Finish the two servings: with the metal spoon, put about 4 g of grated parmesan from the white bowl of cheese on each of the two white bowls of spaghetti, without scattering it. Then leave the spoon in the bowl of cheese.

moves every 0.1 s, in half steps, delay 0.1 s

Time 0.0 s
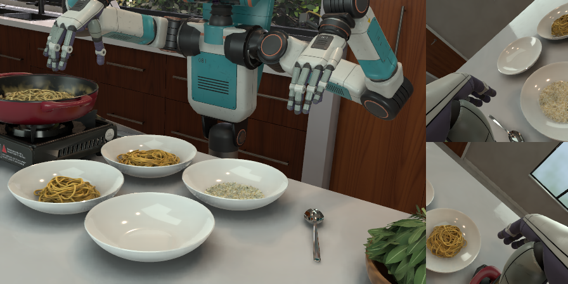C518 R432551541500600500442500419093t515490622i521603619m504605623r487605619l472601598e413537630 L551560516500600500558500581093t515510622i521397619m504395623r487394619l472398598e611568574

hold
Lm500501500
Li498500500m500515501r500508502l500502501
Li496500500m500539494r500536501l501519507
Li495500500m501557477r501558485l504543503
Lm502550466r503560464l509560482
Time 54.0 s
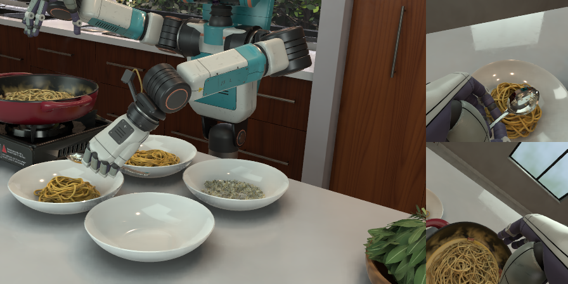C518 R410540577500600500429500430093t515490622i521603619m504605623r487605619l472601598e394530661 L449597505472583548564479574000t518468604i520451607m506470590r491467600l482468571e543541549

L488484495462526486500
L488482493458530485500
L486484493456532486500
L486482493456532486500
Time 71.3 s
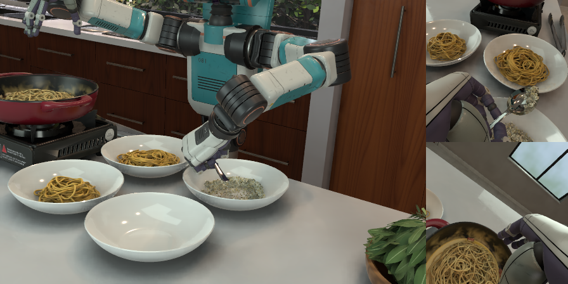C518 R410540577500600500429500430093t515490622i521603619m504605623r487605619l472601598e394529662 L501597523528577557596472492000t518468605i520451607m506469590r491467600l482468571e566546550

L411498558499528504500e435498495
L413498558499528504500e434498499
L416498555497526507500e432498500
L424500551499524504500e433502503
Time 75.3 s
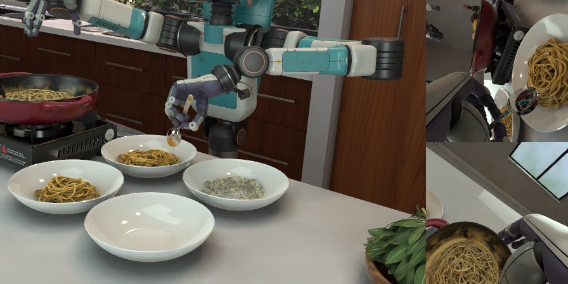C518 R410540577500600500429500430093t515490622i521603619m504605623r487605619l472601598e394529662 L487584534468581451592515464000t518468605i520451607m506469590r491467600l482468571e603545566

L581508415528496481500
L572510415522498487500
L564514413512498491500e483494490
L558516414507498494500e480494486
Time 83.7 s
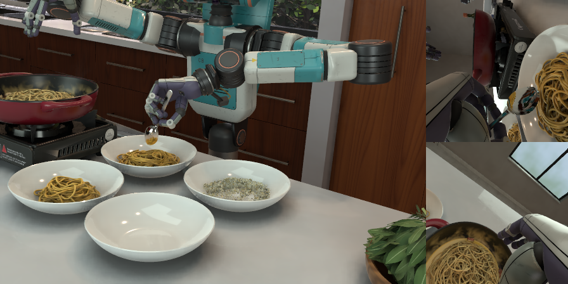C518 R410540577500600500429500430093t515490622i521603619m504605623r487605619l472601598e394529662 L472586548459569441589518459000t518468605i520451607m506469589r492468600l482468571e594547560

L564492458521466509500
L571492454523460511500
L571494452525456511500
L568498459527454512500
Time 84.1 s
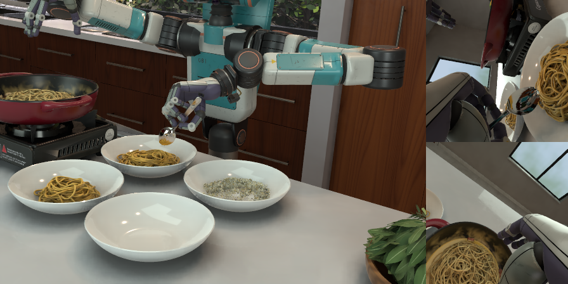C518 R410540577500600500429500430093t515490622i521603619m504605623r487605619l472601598e394529662 L485585539469576442595529487000t518468605i520451607m506469589r492468600l482468571e605551567

L564502464527454512500
L558506468526454512500
L558508468526454512500
L562510465525456511500
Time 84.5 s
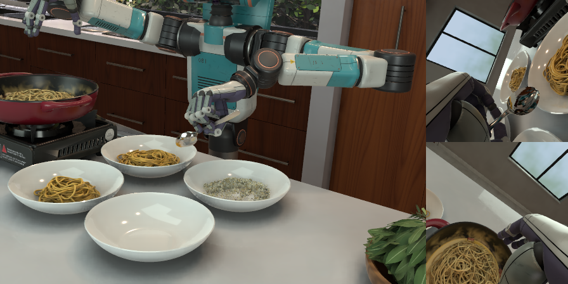C518 R410540577500600500429500430093t515490622i521603619m504605623r487605619l472601598e394529662 L500586530480584450589537526000t518468605i520451607m506469589r492468600l482468571e613553574

L564510456525458511500
L567516443521464509500
L570522432516470508500
L571524426514476505500
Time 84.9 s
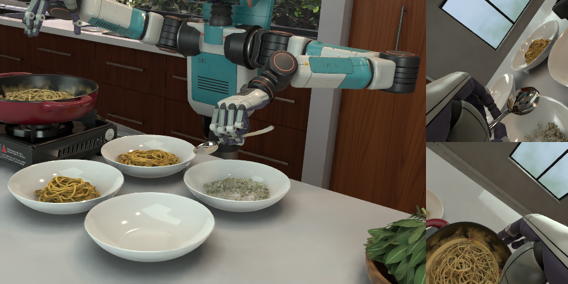C518 R410540577500600500429500430093t515490622i521603619m504605623r487605619l472601598e394529662 L514589521486591461573536559000t518468605i520451607m506469589r492468600l482468571e617555579

L565522427511482504500
L552516442507488504500
L537512458505492503500
L520504479
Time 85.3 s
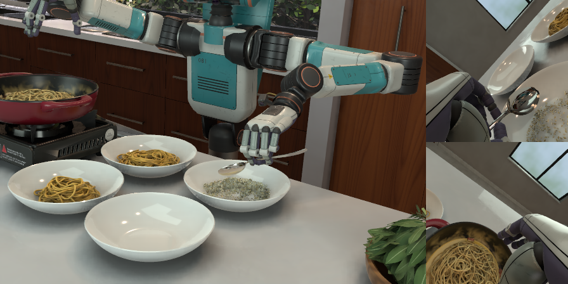C518 R410540577500600500429500430093t515490622i521603619m504605623r487605619l472601598e394529662 L528594506488594468562532571000t518468605i520451607m506469589r492468600l482468571e620556582

L505500495500498500500
hold
L499500502
L500500500
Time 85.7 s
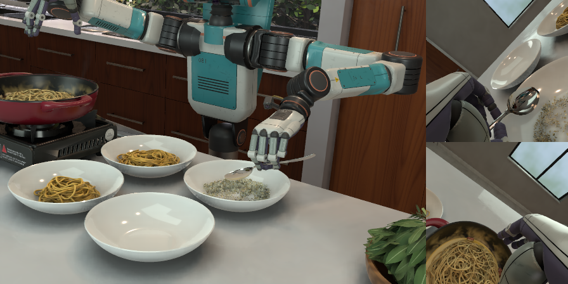C518 R410540578500600500429500430093t515490622i521603619m504605623r487605619l472601598e394529662 L530595503488594469560532573000t518468605i520451607m506469589r492468600l482468571e619556582

hold
L502498501
L500506502
L500526502
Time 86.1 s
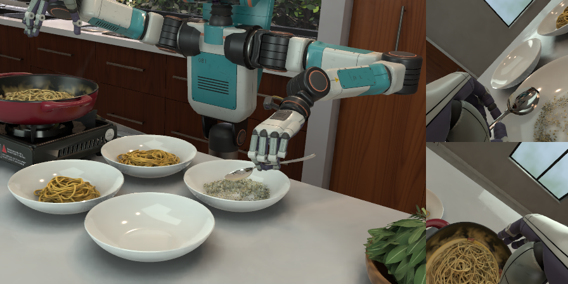C518 R410540577500600500429500430093t515490622i521603619m504605623r487605619l472601598e395529662 L531595503488594469560532573000t518468605i520451607m506469589r492468600l482468571e620556582

L499544502
L497552503
L496550509500500502500
L493534516
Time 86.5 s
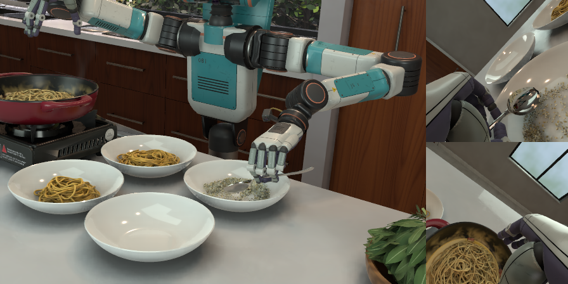C518 R410540577500600500429500430093t515490622i521603619m504605623r487605619l472601598e394529662 L530602503488594469560532573000t518468605i520451607m506469589r492468600l482468571e619556581

L490520529499500504500
L481510550498502509500
L475506561502500510500
L476500557516494507500
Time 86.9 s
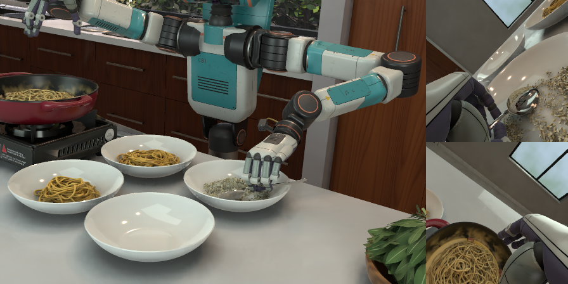C518 R410540577500600500429500430093t515490622i521603619m504605623r487605619l472601598e394529662 L528609510484594468559535573000t518468605i520451607m506469589r492468600l482468571e620557583

L483498543527490502500
L489498525533490500500
L493498514535490500500
L496496509534490498500
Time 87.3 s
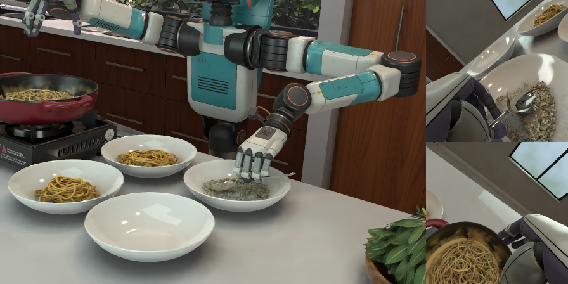C518 R410540577500600500429500430093t515490622i521603619m504605623r487605619l472601598e394529662 L524609520483597481555526580000t518468605i520451607m506469589r492468600l482468571e620556582

L498496509533488498500
L497498507533488498500
L499498506534490498500
L499496504534490498500
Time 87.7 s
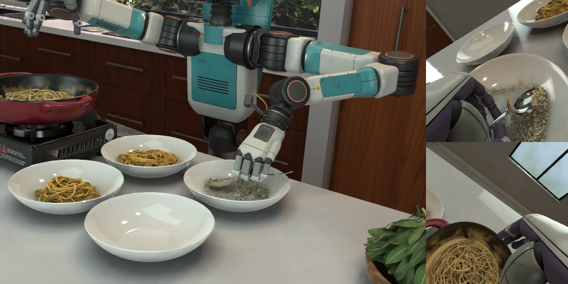C518 R410540577500600500429500430093t515490622i521603619m504605623r487605619l472601598e394529662 L523609523484598507546501589000t518468605i520451607m506469589r492468600l482468571e616556578

L501494504533490500500
L501494506534492504500
L502490501532492507500
L499484496529494512500
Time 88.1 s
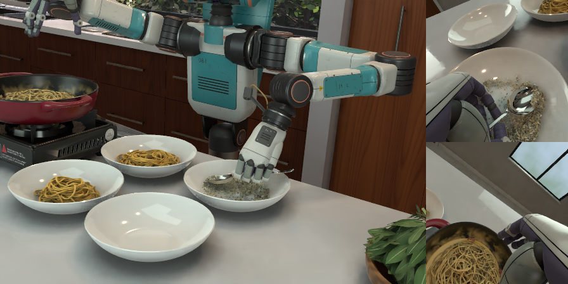C518 R410540577500600500429500429093t515490622i521603619m504605623r487605619l472601598e395529661 L523608525482593532540478589000t518468605i520451607m506469589r492468600l482468571e613555574

L498476492525496519500
L497466488519498526500
L489462490513502528500
L470466503508512525500
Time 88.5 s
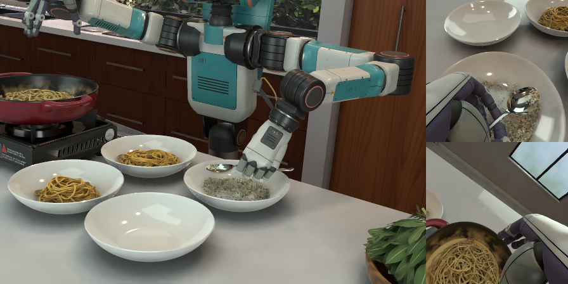C518 R410540577500600500429500430093t515490622i521603619m504605623r487605619l472601598e394529662 L522603524469582548542467585000t518468605i520451607m506469589r492468600l482468571e612555573

L447476521504522518500
L430488535500528508500e468492469
L418496544497534505500e456488461
L414498547495536503500
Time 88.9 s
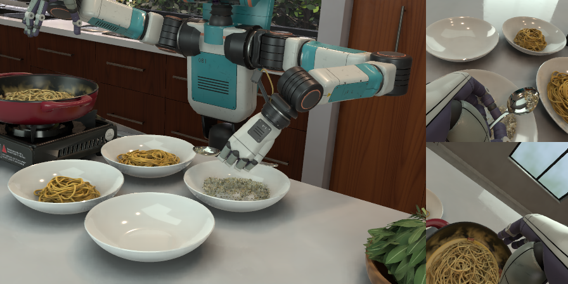C518 R410540577500600500429500430093t515490622i521603619m504605623r487605619l472601598e394529662 L511597527466576556557470576000t518468605i520451607m506469589r492468600l482468571e608554569

L416500546494534501500
L416498546496534501500
L418498546496534501500
L422498543494532501500e432492465
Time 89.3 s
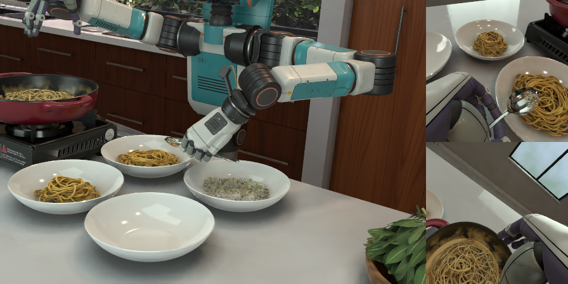C518 R410540577500600500429500430093t515490622i521603619m504605623r487605619l472601598e394529662 L493597538481577560576473559000t518468605i520451607m506469589r492468600l482468571e595553560

L433500538496528501500e438490471
L449498528499522502500
L469498518499514502500
L488498509
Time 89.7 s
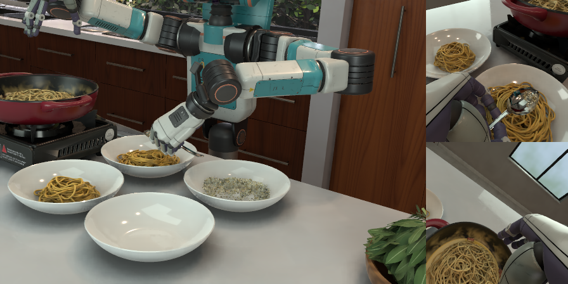C518 R410540577500600500429500430093t515490622i521603619m504605623r487605619l472601598e394529662 L479597546493579561587475542000t518468605i520451607m506469589r492468600l482468571e581551554

hold
hold
hold
hold
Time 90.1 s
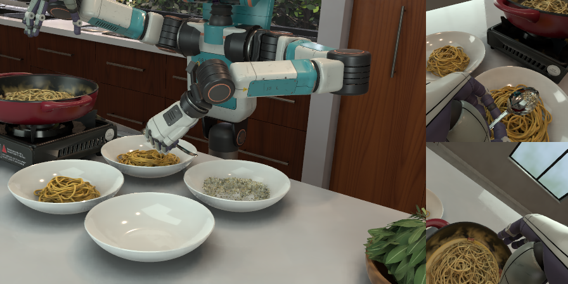C518 R410540577500600500429500430093t515490622i521603619m504605623r487605619l472601598e394529662 L477597547494579561588476540000t518468605i520451607m506469589r492468600l482468571e580551553

L498496499492504500500
L496492499484510502500
L492488502476518502500
L490486502468522503500
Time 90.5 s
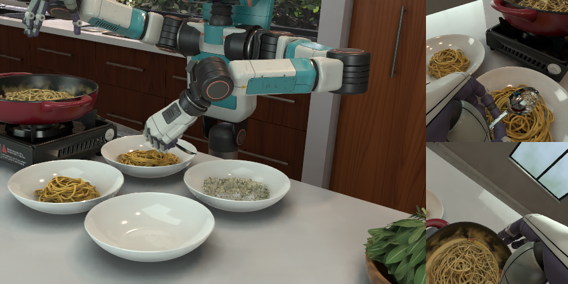C518 R410540577500600500429500430093t515490622i521603619m504605623r487605619l472601598e394529662 L477597546496583556590478538000t518468605i520451607m506469589r492468600l482468571e579551553

L490484500460528505500
L490484502454532505500
L488484503452532505500
L490484500452532505500e498480500
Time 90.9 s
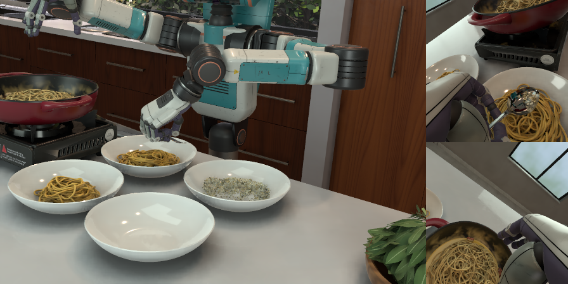C518 R410540578500600500429500430093t515490622i521603619m504605623r487605619l472601598e394529662 L475594546502595530597490523000t518468605i520451607m506469589r492468600l482468571e577548552

L492484500452532505500e500480500
L492484502452532507500
L493486506456532515500
L496488511460532522500
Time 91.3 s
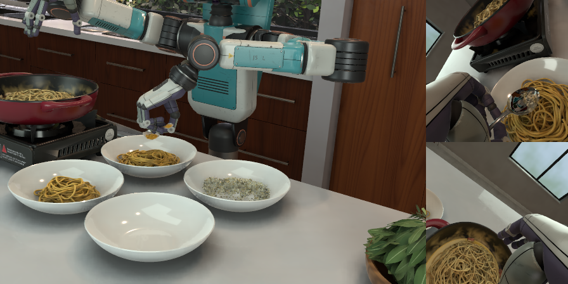C518 R410540577500600500429500430093t515490622i521603619m504605623r487605619l472601598e395529661 L473591544501600493600499501000t518468605i520451607m506469589r492468600l482468571e578545553

L499490515460534524500
L499492515461534526500
L499492513461532526500
L501492512463532525500
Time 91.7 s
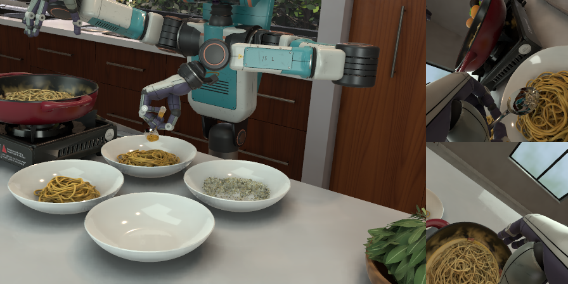C518 R410540577500600500429500430093t515490622i521603619m504605623r487605619l472601598e394529662 L471589546479591466596513474000t518468605i520451607m506469589r492468600l482468571e585548555

L500492510466530522500
L500494508471524517500e521506511
L501496504480516513500e514500509
L501496504488512509500
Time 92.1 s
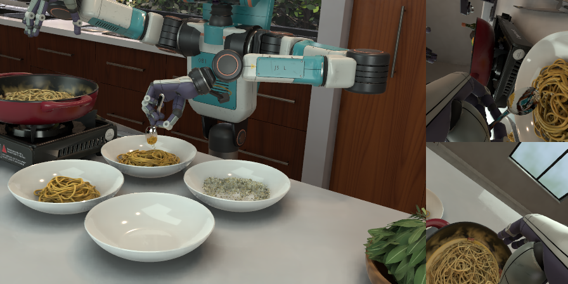C518 R410540577500600500429500430093t515490622i521603619m504605623r487605619l472601598e394529662 L470587547457577452586517452000t518468605i520451607m506469589r492468600l482468571e592551558

L500498502493506506500
L504500499498500500500
L519496485505494495500
L539488466510488491500
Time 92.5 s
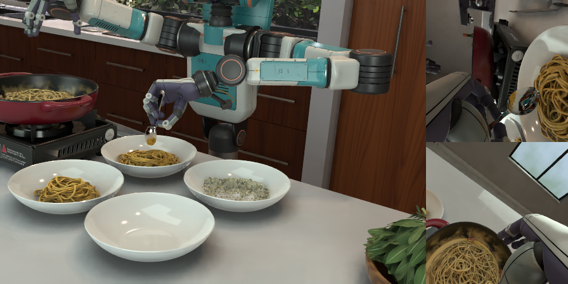C518 R410540577500600500429500430093t515490622i521603619m504605623r487605619l472601598e394529661 L470586547450570449581517444000t518468605i520451607m506469589r492468600l482468571e594552559

L563486446517478486500
L579486434523472482500
L584490429528466479500
L581496427529464475500
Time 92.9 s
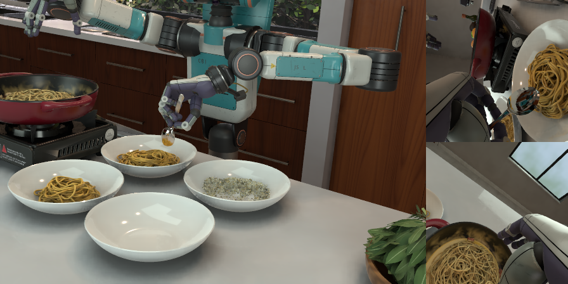C518 R410540577500600500429500430093t515490622i521603619m504605623r487605619l472601598e394529661 L483584537465580451590515459000t518468605i520451607m506469589r492468600l482468571e601551564

L577502424529464475500
L574508421526464478500e498490499
L566514415520472481500e490490492
L557516410515480486500e482494486
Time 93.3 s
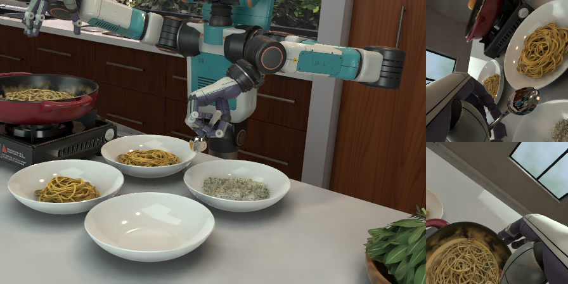C518 R410540577500600500429500430093t515490622i521603619m504605623r487605619l472601598e394529662 L501585520491593465599504487000t518468605i520451607m506469589r492468600l482468571e602550565

R500500502 L548518409510486491500e475500481
L538516409506490492500e473500482
L528512426503494495500e473498482
L519508448501496498500e478496487
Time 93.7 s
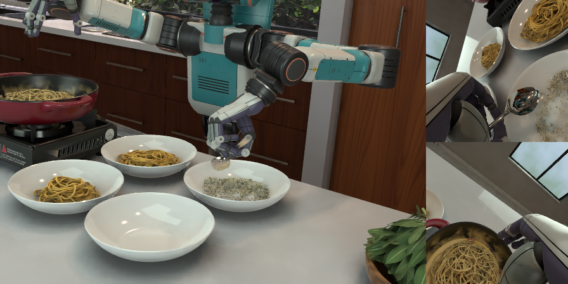C518 R410541577500600500429500430093t515490622i521603619m504605623r487605619l472601598e394529662 L513589501502596473600497499000t518468605i520451607m506469589r492468600l482468571e598549562

L511502475501496498500
L504500493500498498500
R500500502
L502498501
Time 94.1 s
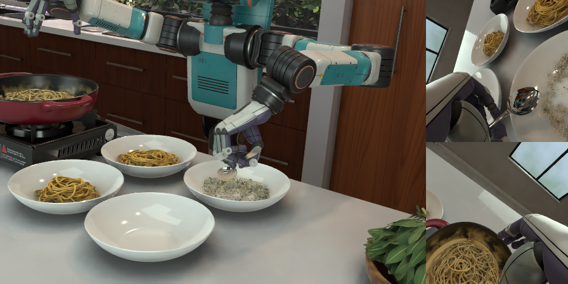C518 R410540577500600500429500430093t515490622i521603619m504605623r487605619l472601598e394529662 L516591494505597475600496501000t518468605i520451607m506469589r492468600l482468571e594549560

L502502501
L500520502498500500500
L500540502
L503550503
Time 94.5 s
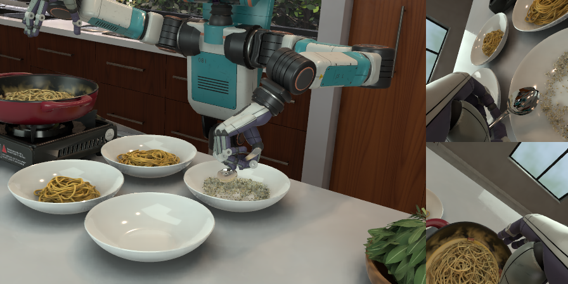C518 R410540577500600500429500430093t515490622i521603619m504605623r487605619l472601598e394529662 L516591494505597474600496501000t518468605i520451607m506469589r492468600l482468571e595549560

L503552505500502502500
L506540509501504504500
L509524510502504508500
L513512511506508515500
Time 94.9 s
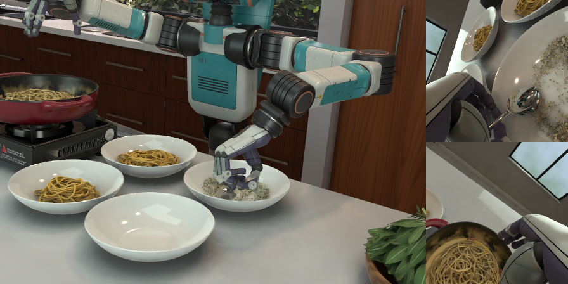C518 R410541577500600500429500430093t515490622i521603619m504605623r487605619l472601598e394529662 L516603495503597474600497500000t518468605i520451607m506469589r492468600l482468571e596553561

L516510515509512522500
L520510514511514528500
L523512519513516530500
L532514531515514529500
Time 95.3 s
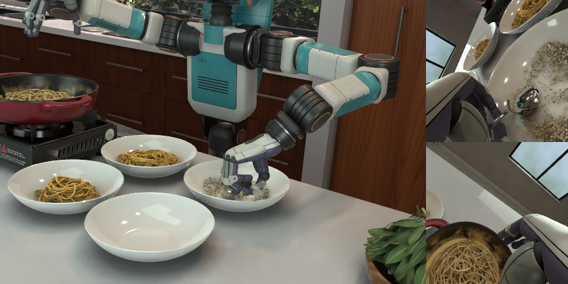C518 R410540577500600500429500430093t515490622i521603619m504605623r487605619l472601598e394529662 L518606497489597479599510493000t518468605i520451607m506469589r492468600l482468571e601556564

L541512544518508525500
L543506553518500508500
L540502554519494492500
L528498541520488479500
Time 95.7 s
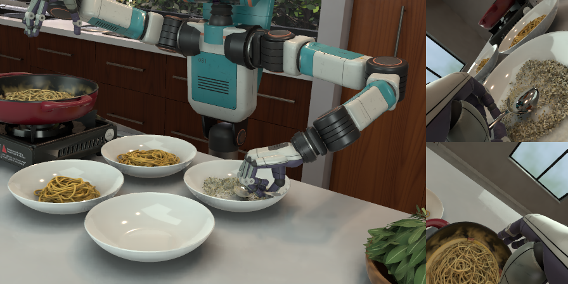C518 R410540577500600500429500430093t515490622i521603619m504605623r487605619l472601598e394529662 L527609507470595493595529489000t518468605i520451607m506469589r492468600l482468571e608558570

L516498523520486471500
L507498513517488469500
R500498502 L506496509517488469500
L506496507517486469500
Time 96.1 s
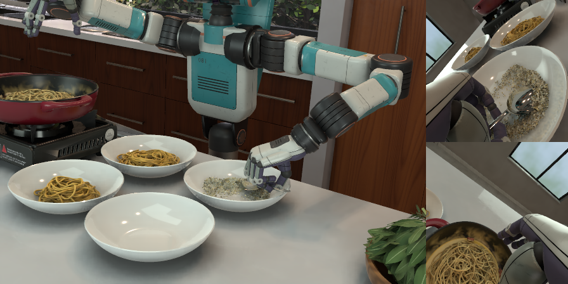C518 R410541578500600500429500430093t515490622i521603619m504605623r487605619l472601598e394529662 L531609514489599505599511501000t518468605i520451607m506469589r492468600l482468571e610556571

L505498503518486471500
L504498501518488471500e474490477
L504496501518488471500
L502494501520488473500
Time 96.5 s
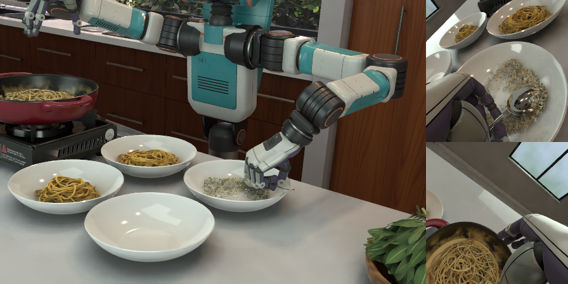C518 R410540577500600500429500430093t515490622i521603619m504605623r487605619l472601598e394529662 L533608515510598519599488511000t518468605i520451607m506469589r492468600l482468571e605555567

L500492500525490474500
L485486497524494482500
L470482495524496490500
L455476492526498498500
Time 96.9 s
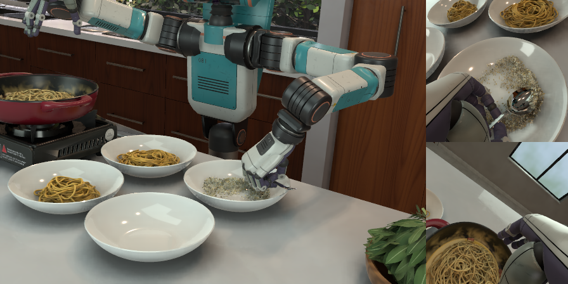C518 R410540577500600500429500430093t515490622i521603619m504605623r487605619l472601598e394529662 L533606515525590536594468514000t518468605i520451607m506469589r492468600l482468571e596554561

L444474491526500504500
L441474493526500506500e427492470
L439474496524500507500
L436478507518506506500
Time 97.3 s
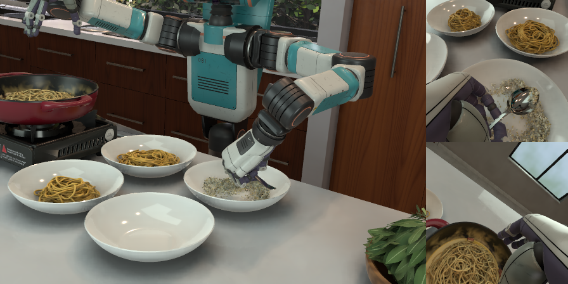C518 R410540577500600500429500430093t515490622i521603619m504605623r487605619l472601598e394529662 L522601514524581554594467509000t518468605i520451607m506469589r492468600l482468571e581553553

L430486525512514505500
L421492541505520505500
L414496553501526506500
L411498560499528504500e451498491
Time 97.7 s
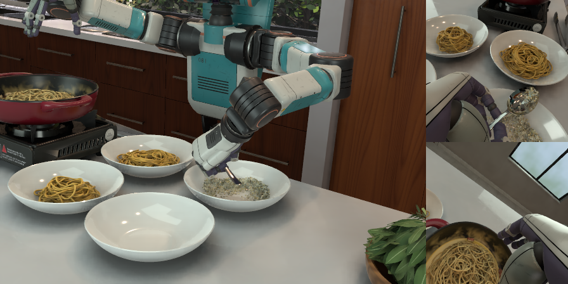C518 R410540577500600500429500430093t515490622i521603619m504605623r487605619l472601598e394529662 L509597517525576560595470499000t518468605i520451607m506469589r492468600l482468571e568554550

L411498560497528505500e447496492
L411498560497528505500e441498495
L411498560499526504500e436498499
L415498557499526504500e433500502
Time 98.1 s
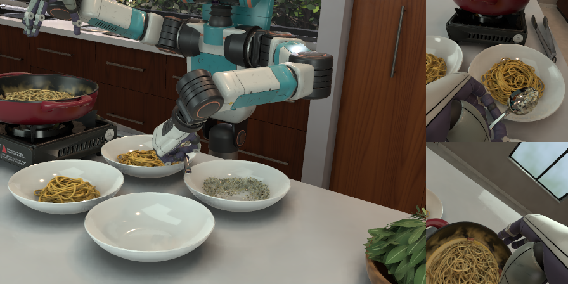C518 R410540577500600500429500430093t515490622i521603619m504605623r487605619l472601598e394529662 L490597530534578553594473479000t518468605i520451607m506469589r492468600l482468571e556553548

L422498551499524504500e433500503
L440498541499518504500
R502498501 L462498530499512504500
L483498516
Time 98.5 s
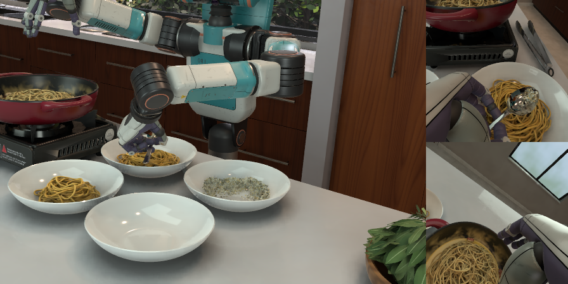C518 R409541577500600500429500430093t515490622i521603619m504605623r487605619l472601598e394529662 L471597542542579544588476460000t518468605i520451607m506469589r492468600l482468571e542553548

R502498500
R498500500
L500498500
hold
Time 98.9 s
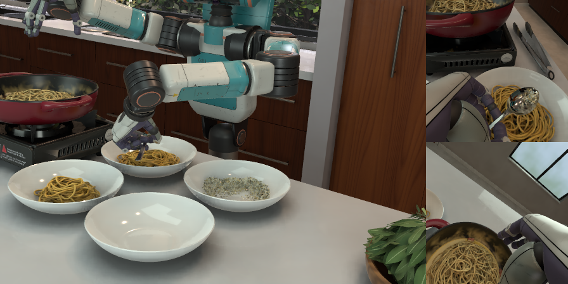C518 R410540577500600500429500430093t515490622i521603619m504605623r487605619l472601598e395529661 L468597544542580543588477458000t518468605i520451607m506469589r492468600l482468571e540554549

hold
L502496501495502505500
L505492503486502511500
L505486503479500517500
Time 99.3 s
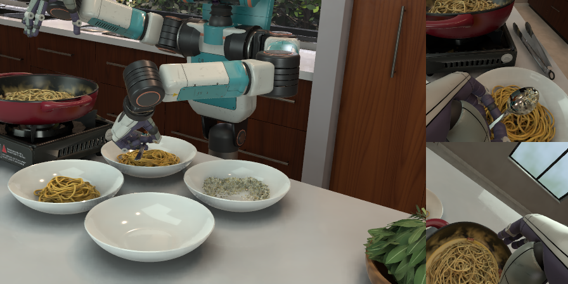C518 R410540577500600500429500430093t515490622i521603619m504605623r487605619l472601598e394529662 L468597544541581542588477458000t518468605i520451607m506469589r492468600l482468571e540553549

L505484503473500523500
L503484505466500531500e572482500
L504484507463500533500e579482504
L506482507459502536500
